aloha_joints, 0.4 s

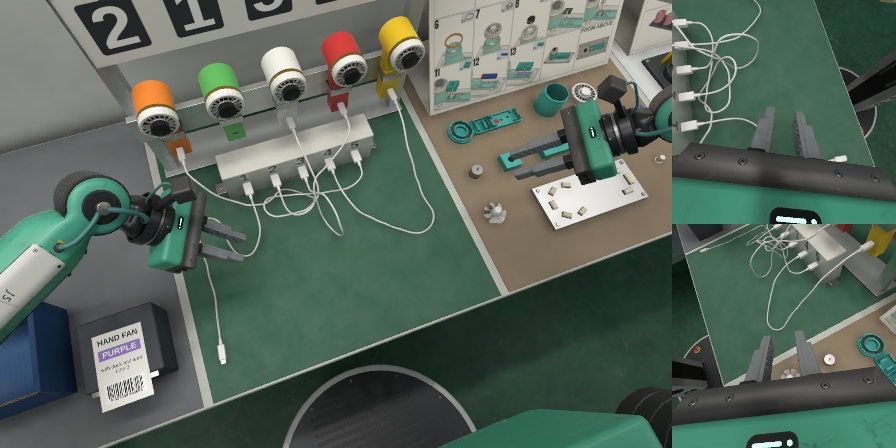R joints 103 91 -99 122 -53 56 -48, 470 -329 180, 26 72 -65, 94 -35 -1, 27. L joints 94 55 -94 110 -50 67 -65, 498 144 145, -25 -63 -74, -93 37 0, 23. Torso joints 536. Base. Camera 253 84 766, 34 -15 -93, -34 -94 3
[1.637, 0.957, -1.637, 1.914, -0.879, 1.171, -1.139, 0.21, 1.797, 1.581, -1.732, 2.121, -0.924, 0.982, -0.846, 0.24, 0.536, 0.000, 0.000, 0.000]

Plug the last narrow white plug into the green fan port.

[1.596, 0.943, -1.600, 1.862, -0.812, 1.405, -1.409, 0.21, 1.797, 1.581, -1.731, 2.121, -0.924, 0.982, -0.846, 0.24, 0.536, 0.000, 0.000, 0.000]
